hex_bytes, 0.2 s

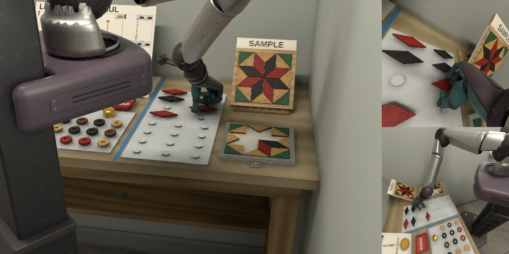R 36 604 1271, 0 100 0, 55 0 83, 22, tips 17 21 107, 17 72 108, 6 44 74, -10 40 66, -21 39 59. Base. Camera 608, 0 46 89, 100 0 0

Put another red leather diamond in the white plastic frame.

8007FC802800800800C9D7FF8307F68007E0800800800800800800800800800800800800800
